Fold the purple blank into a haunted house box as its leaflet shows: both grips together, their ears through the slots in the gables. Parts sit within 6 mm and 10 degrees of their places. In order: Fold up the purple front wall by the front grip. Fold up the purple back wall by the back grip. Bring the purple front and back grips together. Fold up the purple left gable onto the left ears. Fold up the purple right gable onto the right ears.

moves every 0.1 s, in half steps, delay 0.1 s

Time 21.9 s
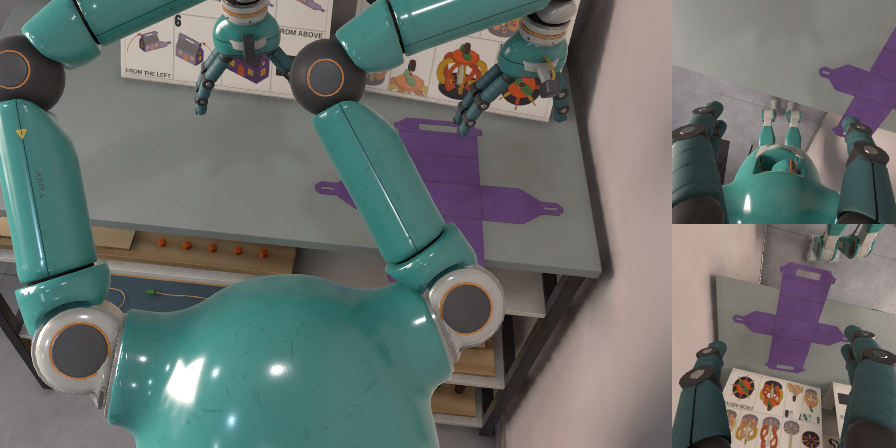C551 R573667437499600501402499482126t500425646i512574647m488574647e506637418 L479672447500600500598500517126t500575645i512426647m488426647e417636411

hold
B497502498
B491507492
B482514483
B472522475
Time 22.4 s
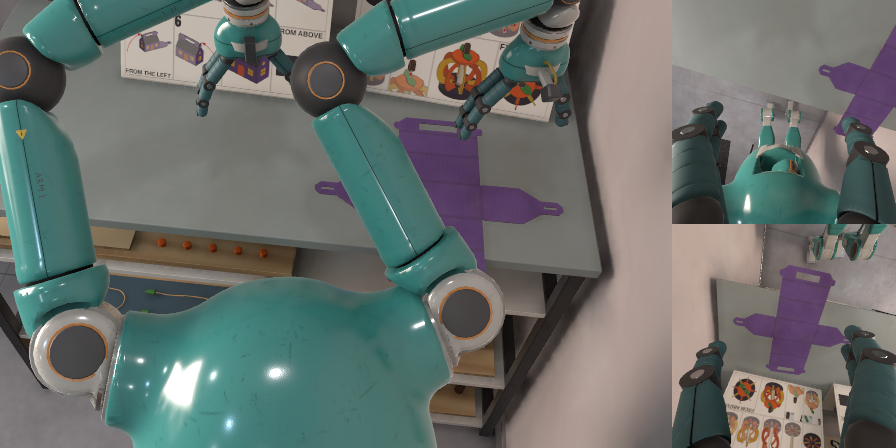C551 R574667429499600500401499486126t500425646i512574647m488574647e506637414 L480672442500600500599500514126t500575645i512426647m488426647e417636409

B465528469
B460532465
B457535461
B456536460
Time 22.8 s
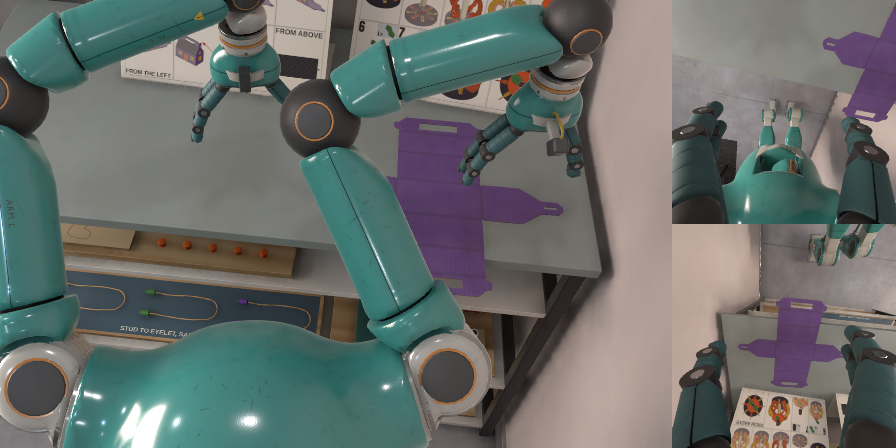C551 R572667404499600500400499495126t500425646i512574647m488574647e503637394 L479672426500600500600500505126t500575645i512426647m488426647e414636398

B457535461
B460532463
B465528468
B471523474
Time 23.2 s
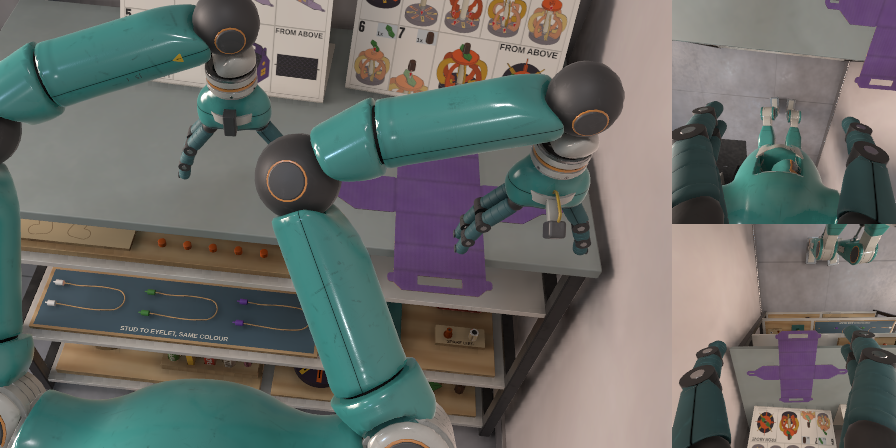C551 R567667375500600501400499506126t500425646i512574647m488574647e498637374 L478672407500600500600500494126t500575645i512426647m488426647e409636388

B480516481
B489508490
hold
hold
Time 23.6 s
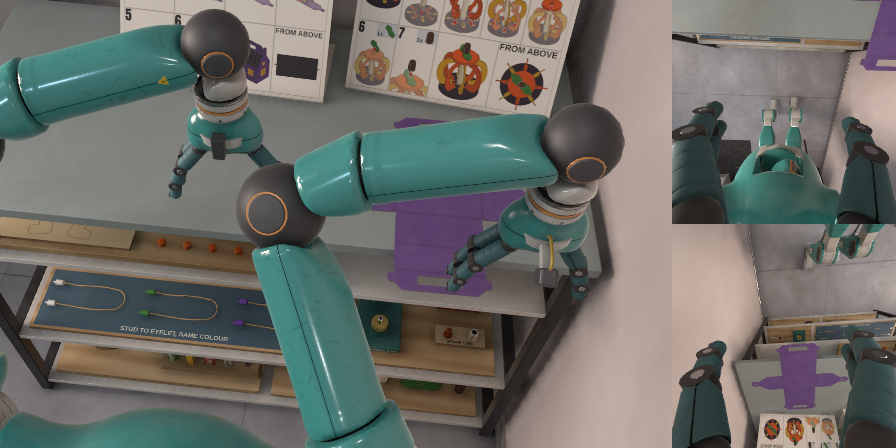C551 R565667367500600501400500509126t500425646i512574647m488574647e496637367 L477672402500600500599500490126t500575645i512426647m488426647e408636384

hold
hold
hold
hold
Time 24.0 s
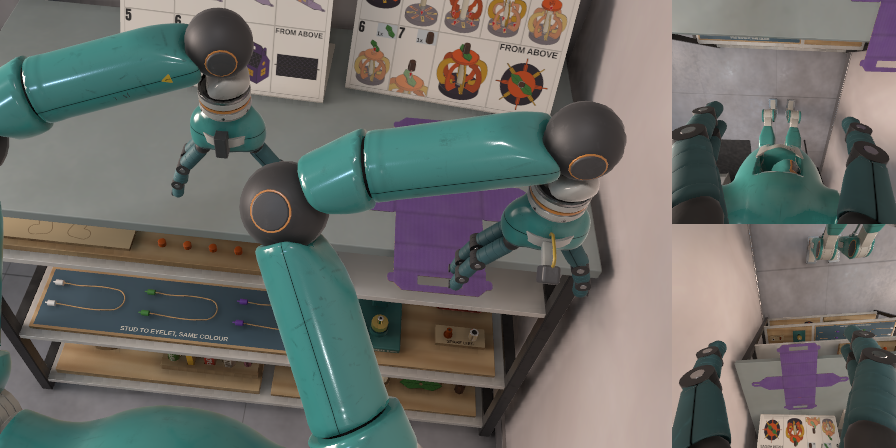C551 R565667367500600501400500509126t500425646i512574647m488574647e496637367 L477672402500600500600500490126t500575645i512426647m488426647e408636384

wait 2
R501500498
R506500494497504498500
R513500487492510497500
R519500481489514495500e519512519
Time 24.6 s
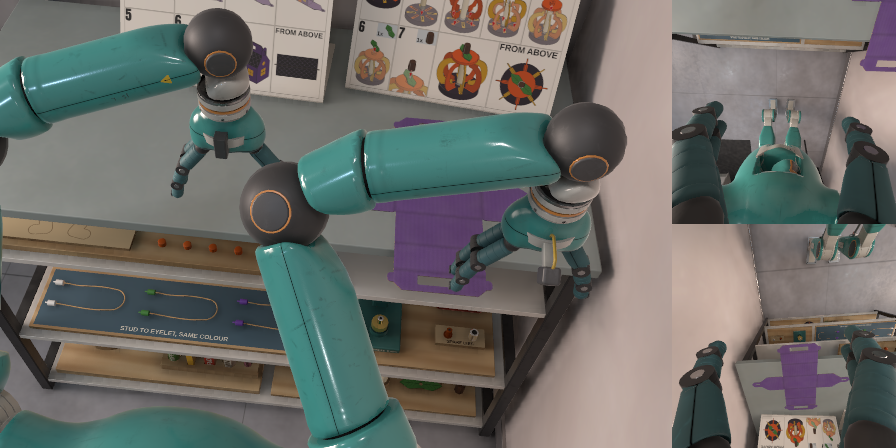C551 R566667366500600499401501511126t500425646i512574647m488574647e497638368 L477672402500600500600500490126t500575645i512426647m488426647e408636384

R525498473485518493500e524518525
R530496465482524491500e531524530
R533492457478530490500e538528534
R533488450473534487500e543534537
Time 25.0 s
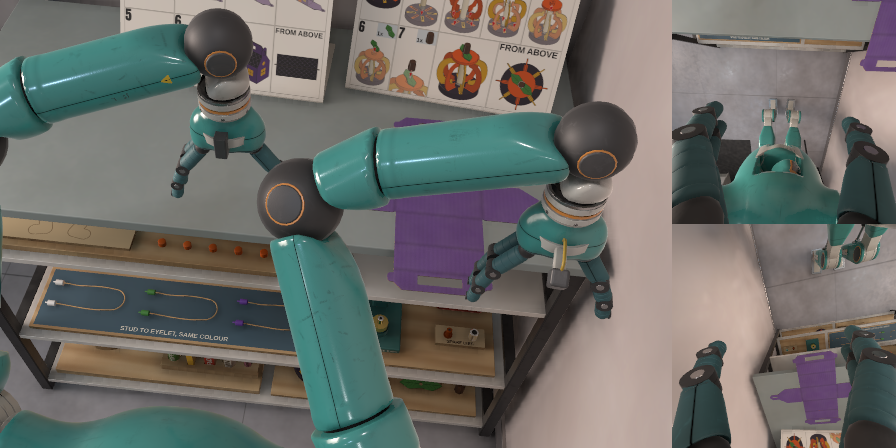C551 R572666359505599487404508526126t500425646i512574647m488574647e504643374 L477672402500600500600500490126t500575645i512426647m488426647e408636384

R531482444469538485500e549540539
R525476440464544482500e553548539
R518466435461548479500e556554539
R510458437457550474500e563562539
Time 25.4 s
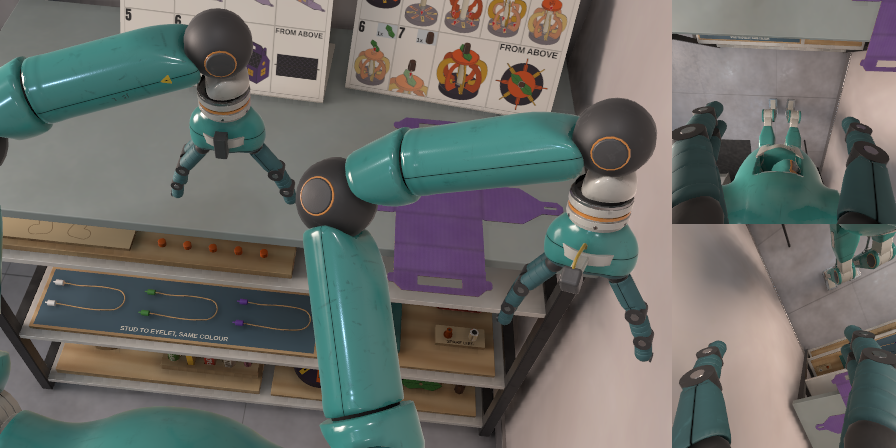C551 R578662346508592461418528550126t500425646i512574647m488574647e515652382 L477672402500600500600500490126t500575645i512426647m488426647e408636384

R498448441454554472500e570570536
R482440450449558469500e576576530
R467434462445560467500e580580523
R451430480443562463500e581584515
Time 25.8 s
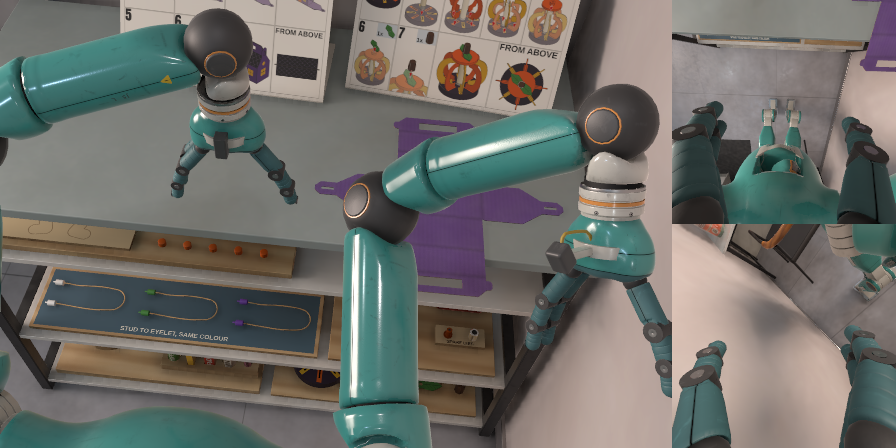C551 R576649333504571429452563561126t500425646i512574647m488574647e530668389 L477672402500600500600500490126t500575645i512426647m488426647e408636384

R434430502439564458500e584588507
R421436530434564455500e585592498
R411448557433564452500e587590487
R402468584431566448500e589590477
